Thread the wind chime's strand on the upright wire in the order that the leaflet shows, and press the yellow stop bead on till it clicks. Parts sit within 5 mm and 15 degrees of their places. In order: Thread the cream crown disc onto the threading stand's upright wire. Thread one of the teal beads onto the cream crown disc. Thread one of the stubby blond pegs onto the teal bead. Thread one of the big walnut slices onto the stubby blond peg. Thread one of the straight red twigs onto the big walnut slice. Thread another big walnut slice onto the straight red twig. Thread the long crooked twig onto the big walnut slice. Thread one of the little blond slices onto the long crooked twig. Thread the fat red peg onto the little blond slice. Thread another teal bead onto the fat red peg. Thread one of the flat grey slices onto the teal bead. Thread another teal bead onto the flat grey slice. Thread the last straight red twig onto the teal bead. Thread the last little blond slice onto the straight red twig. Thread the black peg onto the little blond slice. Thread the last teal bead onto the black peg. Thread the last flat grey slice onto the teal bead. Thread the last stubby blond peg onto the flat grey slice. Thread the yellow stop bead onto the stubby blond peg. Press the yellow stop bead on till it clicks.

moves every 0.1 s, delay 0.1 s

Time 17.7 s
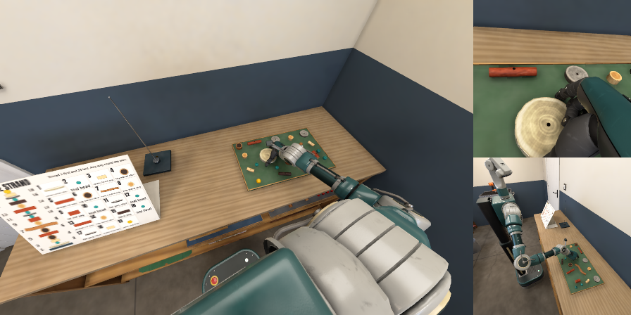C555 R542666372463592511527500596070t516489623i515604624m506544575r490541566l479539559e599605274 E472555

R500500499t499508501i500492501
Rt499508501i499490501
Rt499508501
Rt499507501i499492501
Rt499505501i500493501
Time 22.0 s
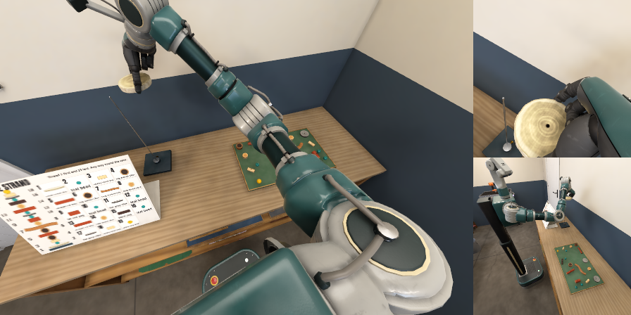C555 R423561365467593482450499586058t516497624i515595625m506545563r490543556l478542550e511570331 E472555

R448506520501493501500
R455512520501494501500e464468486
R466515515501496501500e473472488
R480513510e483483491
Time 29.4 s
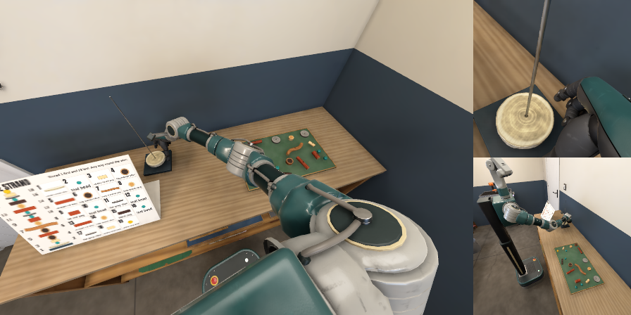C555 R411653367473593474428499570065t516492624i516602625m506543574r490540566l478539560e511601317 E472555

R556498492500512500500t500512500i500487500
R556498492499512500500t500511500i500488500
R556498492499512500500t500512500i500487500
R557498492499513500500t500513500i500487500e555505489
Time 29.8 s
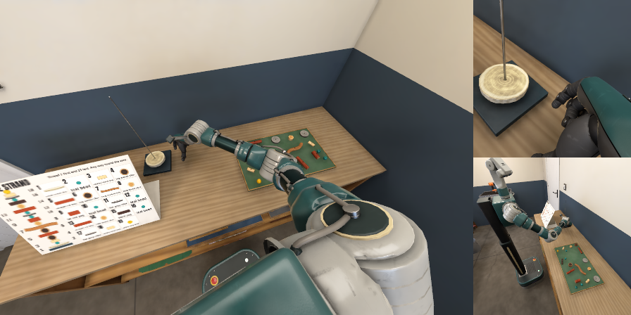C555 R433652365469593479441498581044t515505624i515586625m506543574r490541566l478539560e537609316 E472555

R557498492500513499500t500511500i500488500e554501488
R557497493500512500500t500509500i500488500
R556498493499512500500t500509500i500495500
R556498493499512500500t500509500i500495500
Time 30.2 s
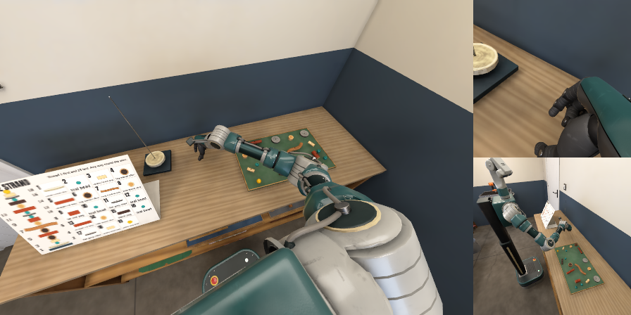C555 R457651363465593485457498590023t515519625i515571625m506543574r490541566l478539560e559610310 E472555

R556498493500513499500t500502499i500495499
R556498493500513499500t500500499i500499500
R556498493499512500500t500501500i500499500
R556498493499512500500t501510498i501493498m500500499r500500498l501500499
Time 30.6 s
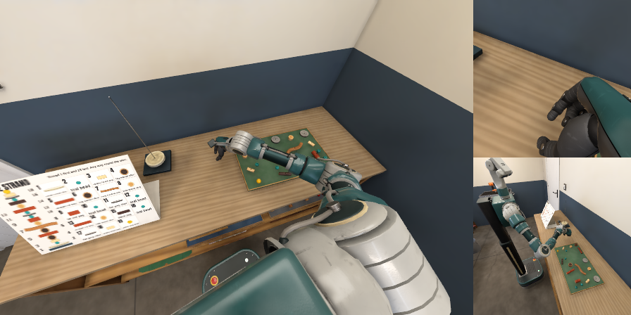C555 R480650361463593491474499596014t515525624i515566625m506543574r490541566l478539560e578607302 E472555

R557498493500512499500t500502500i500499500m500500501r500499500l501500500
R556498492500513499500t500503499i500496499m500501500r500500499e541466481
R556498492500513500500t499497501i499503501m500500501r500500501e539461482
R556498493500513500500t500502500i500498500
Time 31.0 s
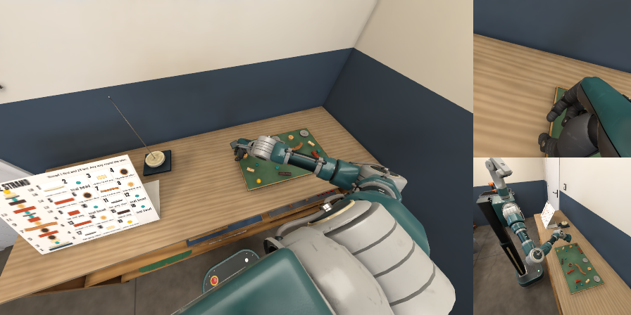C555 R503650359462593498491499600009t515530623i516563625m506543574r490540566l479539559e595596294 E472555

R552503493500511500500t501508498i501492498m500500497r500500498l500500498
R543512494500509499500t500499501i500502501m500501500r499500500l499500500
R530522496500507499500m500500501r500500501l500500501
R515527498m500500502l500500501
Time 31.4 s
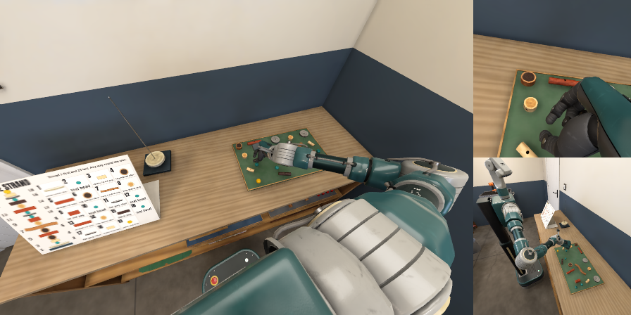C555 R523651357462592504507499600003t516534623i516559624m506544572r490540565l479539558e607582288 E472555

R504523498
R499512498
R499503499500500500500
hold
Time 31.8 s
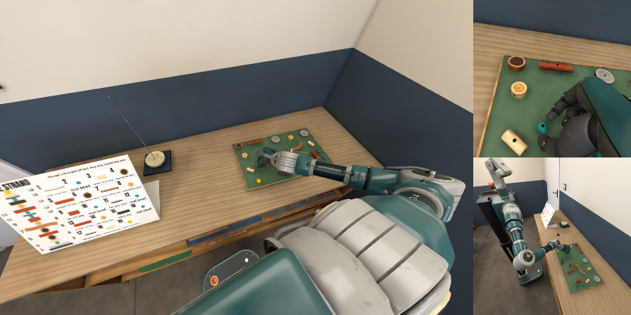C555 R527660356462593505510499599011t515529625i516565626m506544574r490540566l479539560e607586284 E472555

hold
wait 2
R499499500
hold
hold
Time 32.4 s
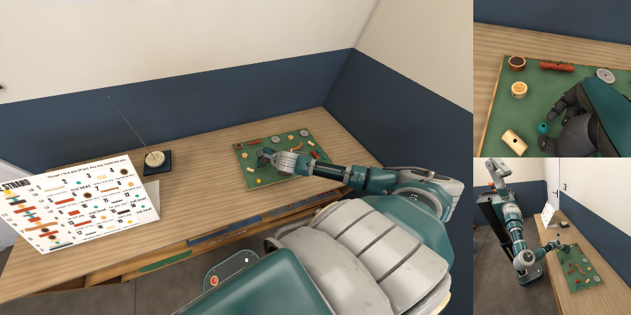C555 R527660357462592505510499599011t515528625i516565626m506544574r490540566l479539560e607586284 E472555

hold
R499500500
R498502500
R497504501
R497504501
R498504501
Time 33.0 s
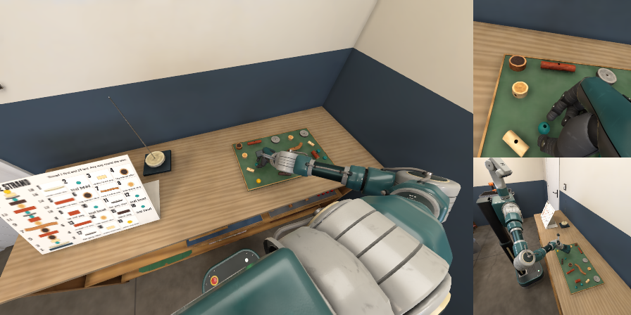C555 R527661357462592505510499599011t515528625i516565626m506544574r490540566l479539560e606588284 E472555

R498505500
R499505500
R499505500
R500505499
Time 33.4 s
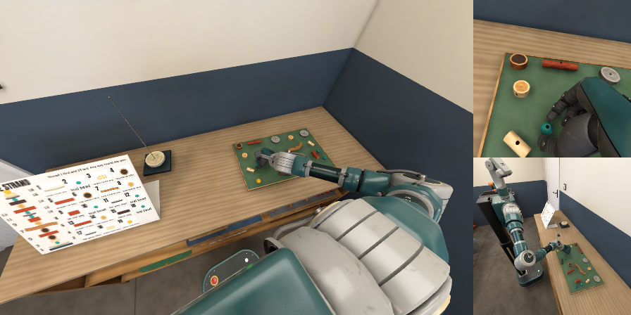C555 R526663358462593505510499599011t515528625i516565626m506544574r490540566l479539560e605590284 E472555

R499505499
R499505499
R500499499
hold
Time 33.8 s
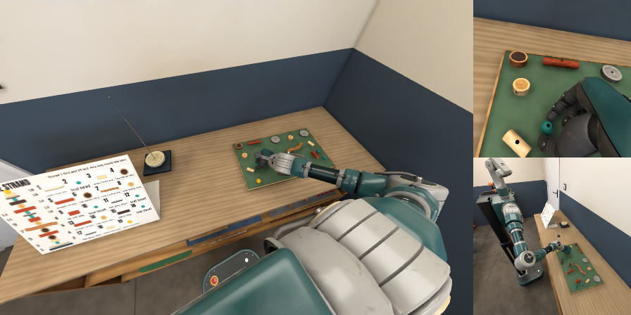C555 R526665358462592505510499599011t515528625i516565626m506544574r490540566l479539560e604592284 E472555

hold
hold
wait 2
R499498499
Rt500504500i500496500
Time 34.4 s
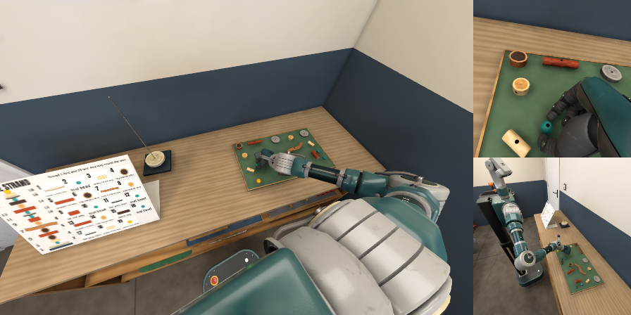C555 R526665358462593505510499599011t515528625i516565626m506544574r490540566l479539560e604592284 E472555

R499498499t500506500i500494500
Rt500506500i500493500
Rt500503500
Rt501503498i501495498m500500499r500500499l500500499
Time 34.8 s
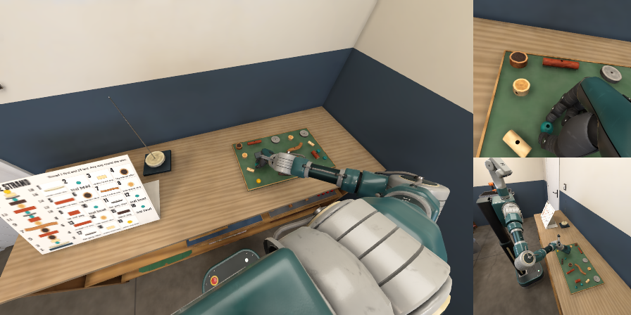C555 R526664358462592505510499599006t515532625i515562626m506544574r490540566l479539560e604592284 E472555

Rm500500498r500500498l500500498
Rt500504499m500500497r500500497
Ri500498499l500501498
hold
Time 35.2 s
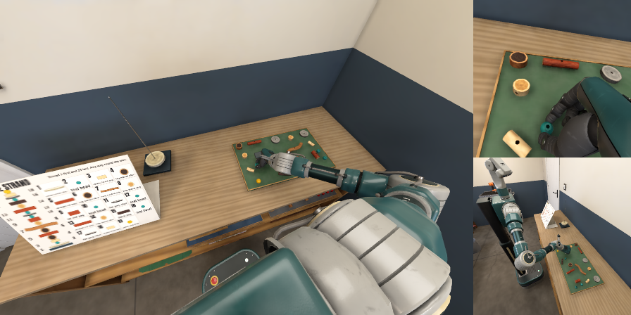C555 R526664358462593505510499599006t515531624i516560625m506544572r490540564l478539558e604591284 E472555

hold
R499482499
R496464499
R484454500500497500500
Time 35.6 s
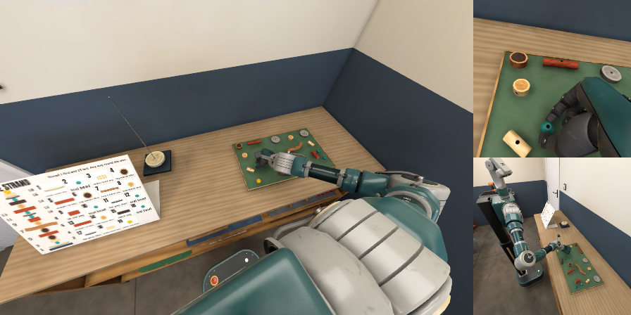C555 R526662358462592505510499599005t515532625i515561625m506544571r490540563l478540557e605590284 E472555

R470456500500495500500
R460458501499493500500
R456460501499493500500
R454461502499492500500
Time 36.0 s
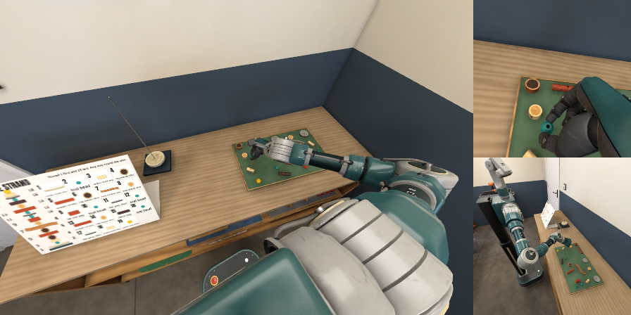C555 R516645358462592502505500600005t515532625i515561625m506544571r490540563l478540557e604586290 E472555

R454462501499492500500
R454462501499492500500
R455461501500492500500
R454461501500493500500
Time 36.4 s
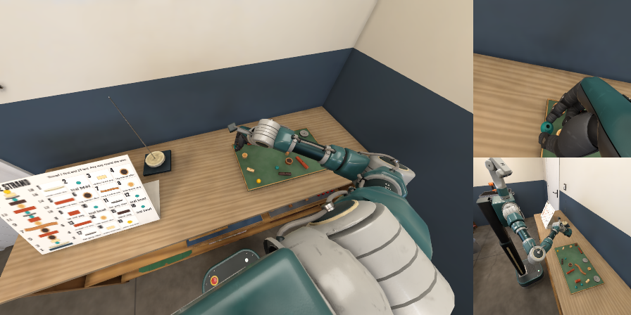C555 R498629359462593497494501600005t515532625i515561625m506544571r490540563l478540557e593594300 E472555

R454462501499493500500e458507532
R454462501499493500500
R455461502499492500500
R455461501499492500500
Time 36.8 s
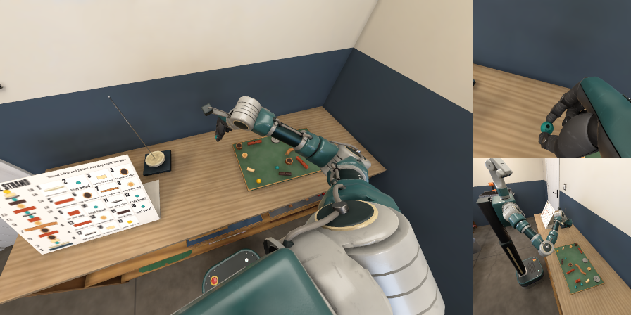C555 R480613359463593492484502599005t515532625i515561625m506544571r490540563l478540557e576597312 E472555

R455461501500493500500
R455462500500493500500
R455461501500493500500
R454461501499493500500
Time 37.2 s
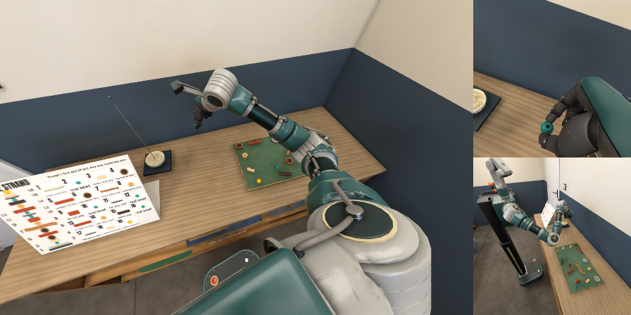C555 R462598360465593487473503596005t515532625i515561625m506544571r490540563l478540557e555595323 E472555

R454461501499493500500
R455462500500492500500
R455461501500492501500
R455461501500493501500
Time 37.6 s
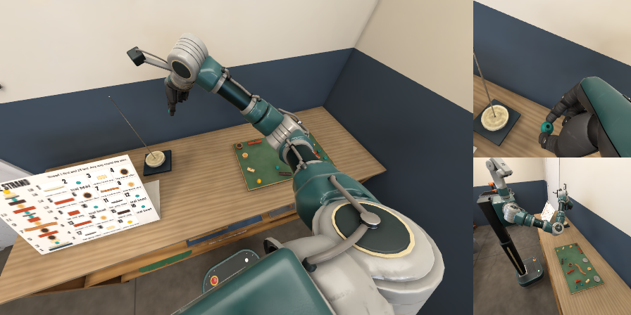C555 R443582360467593482463505593005t515532625i515561625m506544571r490540563l478540557e535585330 E472555

R454462501500493500500
R453465500500492500500
R451470500499492500500
R447483501499493501500
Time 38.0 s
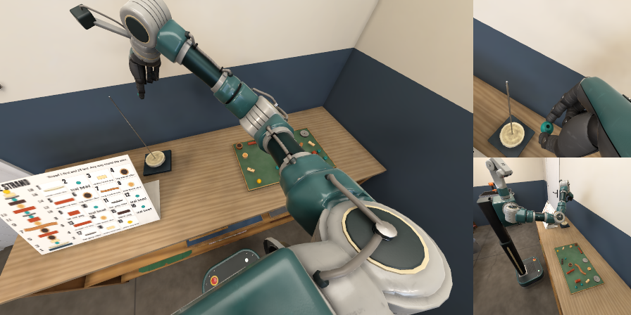C555 R425567361469592477453506588005t515532625i515561625m506544571r490540563l478540557e516572332 E472555

R446497501500494501500
R456510501501496501500
R469514500501498501500
R485511500
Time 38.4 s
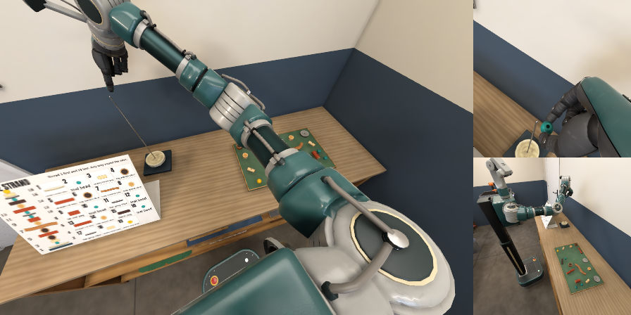C555 R405564361472592473444507583005t515532625i515561625m506544571r490540563l478540557e499562328 E472555

R496504500500500500500
hold
hold
R499501498501500500500
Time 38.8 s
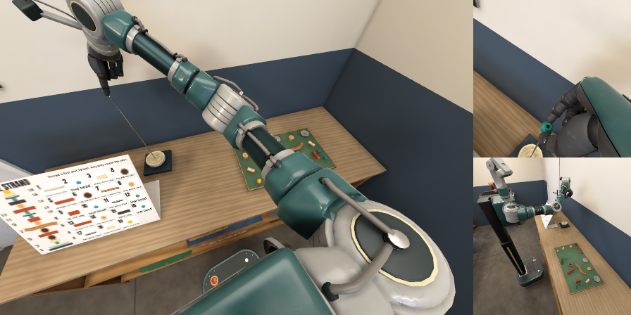C555 R401567362472592473444507582005t515532625i515561625m506544571r490540563l478540557e496562326 E472555

R499502498502500498500
R499504497502500497500
R499505497502500497500
R500506498e500498501
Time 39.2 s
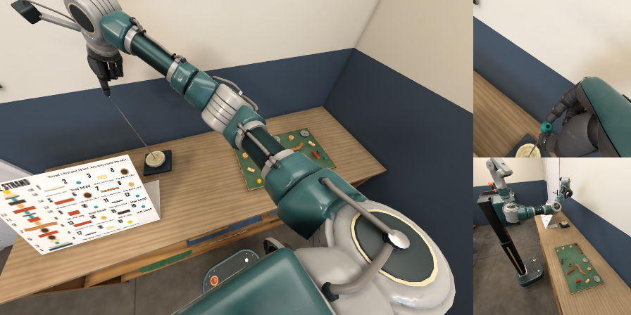C555 R401568362474593475444507583005t515532625i515561625m506544571r490540563l478540557e495562326 E472555

R500505499
R500505499
R500505498
R500506498
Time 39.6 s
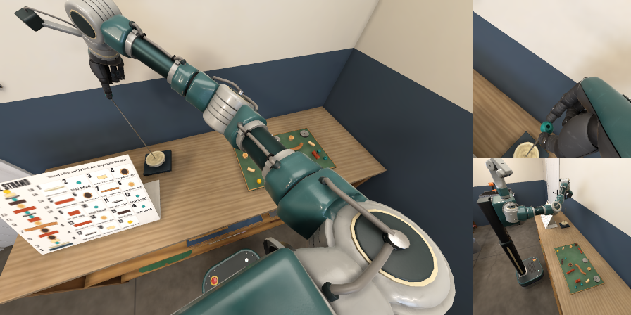C555 R401570362475594475444507583005t515532625i515561625m506544571r490540563l478540557e496562326 E472555

R500505498
R500505498
hold
R500501498
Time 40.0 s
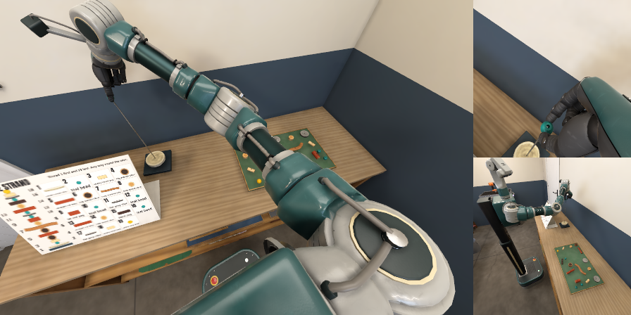C555 R401572362475594475444507583005t515532625i515561625m506544571r490540563l478540557e497564326 E472555

hold
hold
hold
hold
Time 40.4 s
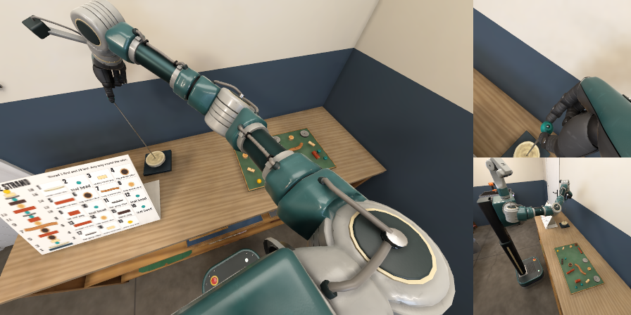C555 R401573362475594475444507583005t515532625i515561625m506544571r490540563l478540557e497564326 E472555

R499500498
hold
hold
hold
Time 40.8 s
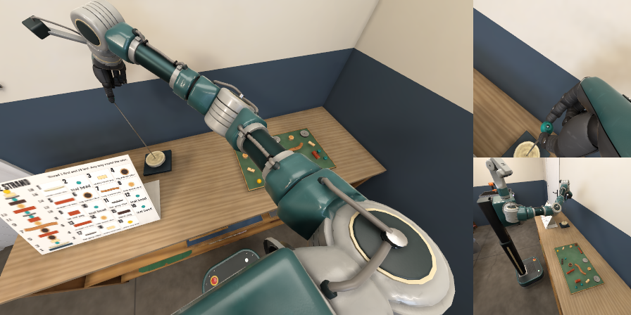C555 R401573362475594475444507583005t515532625i515561625m506544571r490540563l478540557e497564326 E472555

R500511498
R500524498
R500539498
R500547499
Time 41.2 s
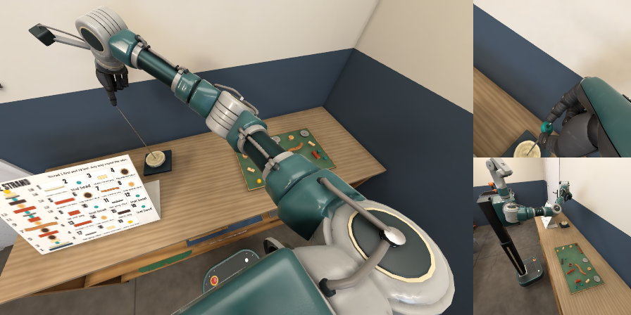C555 R401578362475594475444507583005t515532625i515561625m506544571r490540563l478540557e497567326 E472555

R500554498
R500554498
R500555498
R500555499
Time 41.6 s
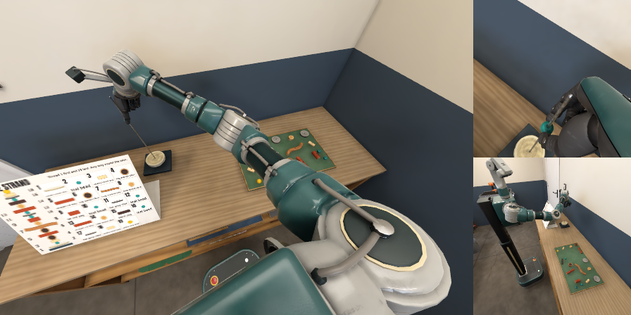C555 R400598362475594475444507583005t515532625i515561625m506544571r490540563l478540557e500579324 E472555

R500556498e504522492
R500555498
R500555499
R500555498
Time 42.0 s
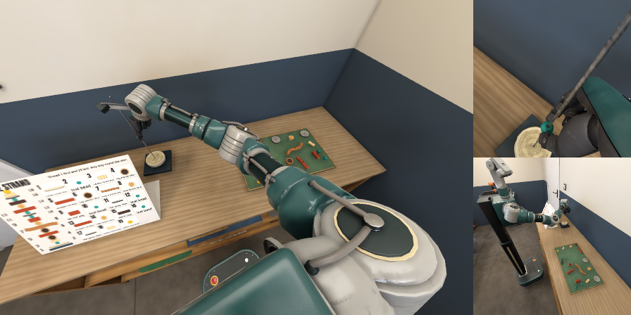C555 R400621362475594475444507583005t515532625i515561625m506544571r490540563l478540557e502589321 E472555

R500553498
R500550499
R500542499
R500532498
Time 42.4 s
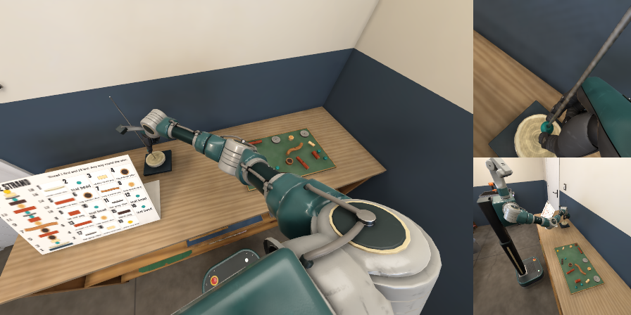C555 R400643362475594475444507583005t515532625i515561625m506544571r490540563l478540557e501597316 E472555

R500520499
R500512499t501503499m500500499r500500499
R500505499t500501500i500499500
R500503498t500499500i500501500m500500501r500500501
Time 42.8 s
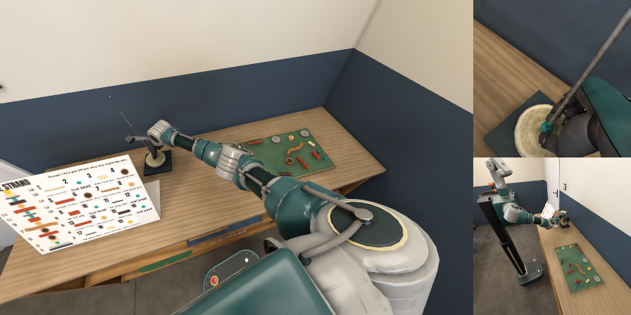C555 R400653362475594475444507583005t515532625i515561625m506544571r490540563l478540557e499599313 E472555

Rt500499500i500502500m500500501r500500501
Rt500498500i500502500
Rt500497500i500503500
Rt500495500i499504500
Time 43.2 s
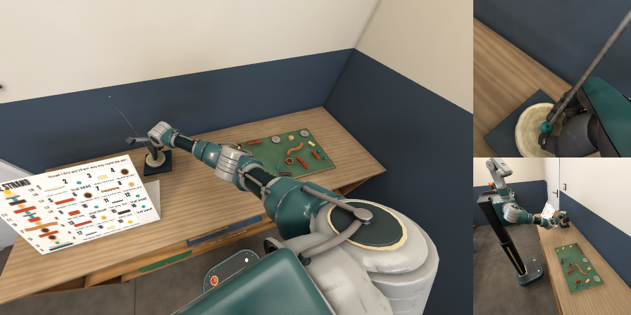C555 R400654362475594475444507583008t515531625i515563626m506544572r490540564l478540557e499599313 E472555

Rt500497500m500500501r500500501l500500501
Rm500500502r500500502l500500502
R506495503l501499502
R518487512l500500501
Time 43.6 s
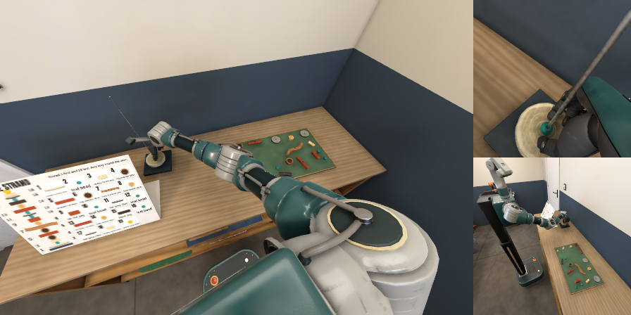C555 R400654362475594475444507583014t515527625i515566626m506544573r490540564l478540558e499599313 E472555

R532483514500503500500l500499501e531503515
R544488505500508500500
R552495494501512500500t500502500i500498500m500500501
R556499489501515501500
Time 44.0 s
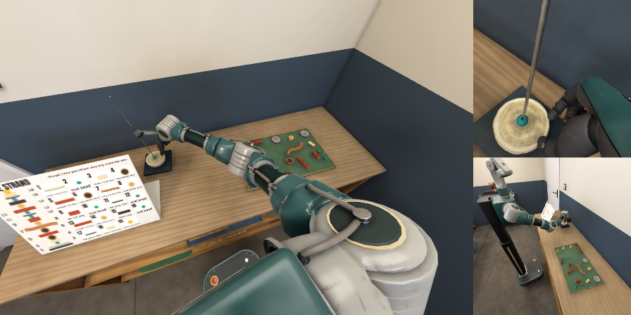C555 R412649366474594477449506586014t515526625i515567626m506544574r490540565l478539559e511602317 E472555

R557499488501515501500
R558500487500515501500
R558500488501515500500
R558501488501515500500e552508487
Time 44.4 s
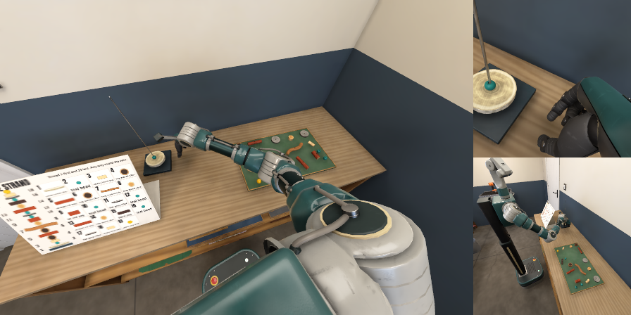C555 R434648363468594485468504594011t515528625i515565626m507544574r490540566l478539559e535611314 E472555

R558500488501515500500
R558500488500515501500
R558500488500515501500
R558500488501515500500
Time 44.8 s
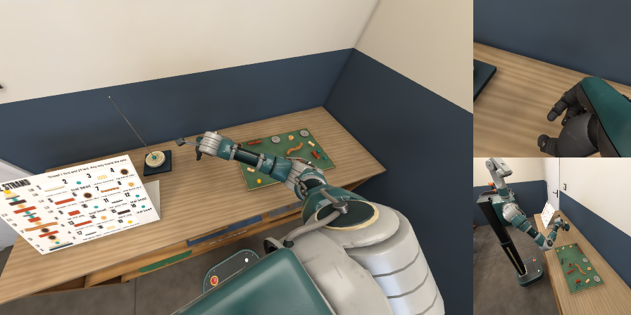C555 R458648359465593494488502599011t515528625i515565626m507544574r490540566l478539559e556614308 E472555

R558500488501515500500
R557501488501515500500e547488480
R558501488501515500500
R558500488501515500500
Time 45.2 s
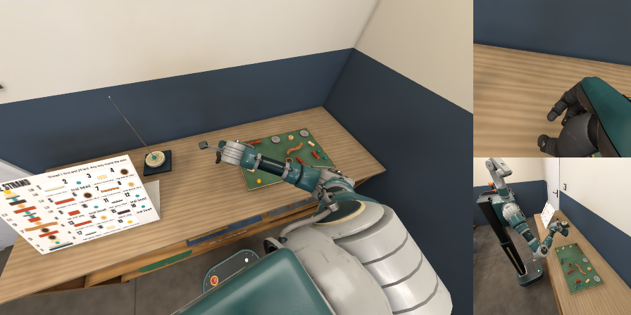C555 R482649355464593503509501600011t515528625i515565626m507544574r490540566l478539559e575612299 E472555

R558500488501515500500
R557500488501515500500
R553504489501514500500e537470483
R544513491501512500500
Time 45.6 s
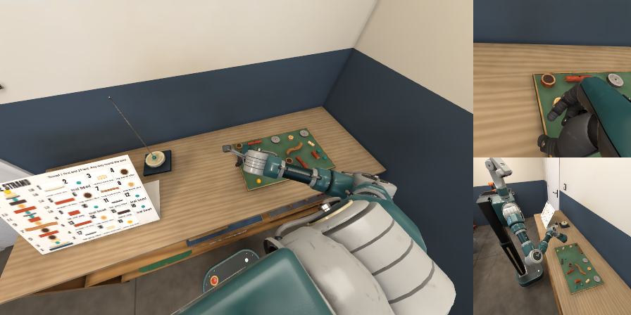C555 R505649351464593512530500595011t515528625i515565626m507544574r490540566l478539559e593603290 E472555

R531523493500508500500
R515528496500504500500
R504524498
R499513499
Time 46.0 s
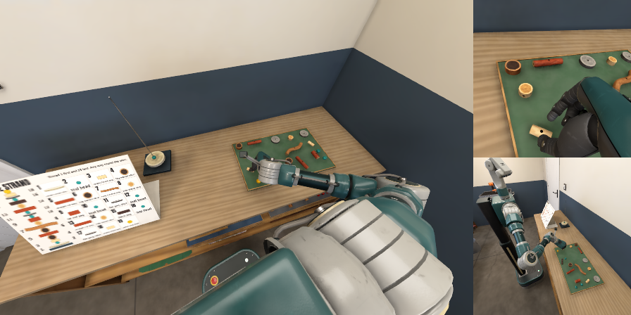C555 R519656349465592517541499591011t515528625i515565626m507544574r490540566l478539559e600597285 E472555

hold
hold
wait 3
R499499500
hold
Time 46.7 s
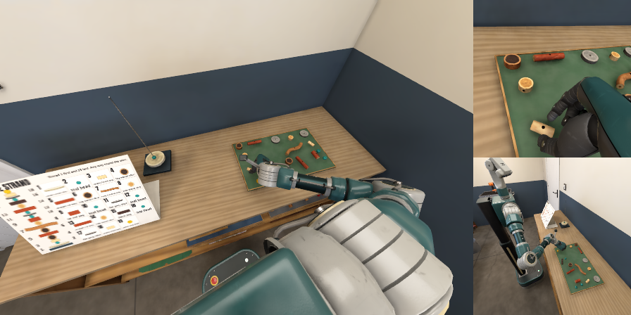C555 R519660349466592517542499591011t515528625i515565626m507544574r490540566l478539559e599599284 E472555

hold
hold
R500501499
R499503500
R498504501
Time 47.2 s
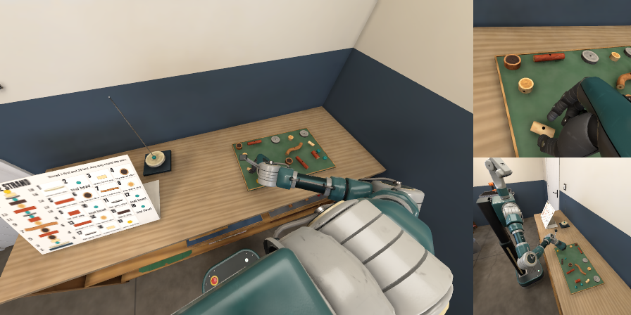C555 R519660349466592517542499591011t515528625i515565626m507544574r490540566l478539559e599599284 E472555

R498504501
R498505501
R498505500
R499505500
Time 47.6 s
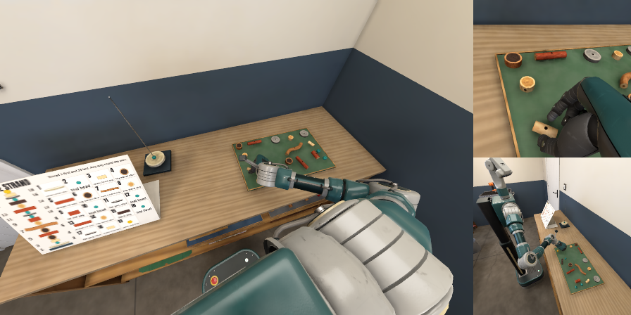C555 R518662350466592517542499591011t515528625i515565626m507544574r490540566l478539559e598601284 E472555

R499505499
R500506499
R500506499
R500505499
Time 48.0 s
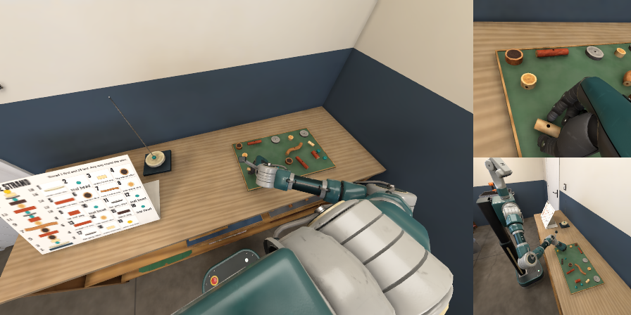C555 R518665350466592517542499591011t515528625i515565626m507544574r490540566l478539559e597602283 E472555

R500499499
hold
R499499500
hold
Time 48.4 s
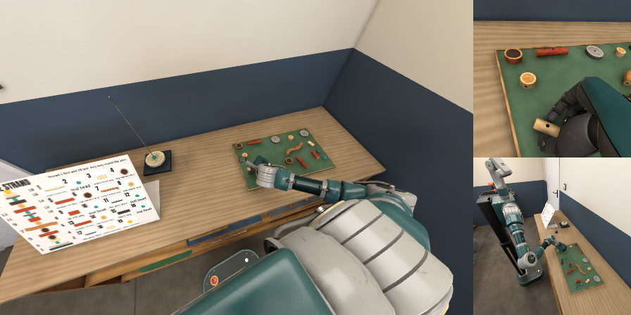C555 R518665350466592517542499591011t515529625i515565626m507544574r490540566l478539559e597602283 E472555

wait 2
Rt500502500i500498500
Rt501506500i501494500
hold
Rt500506500i501494500
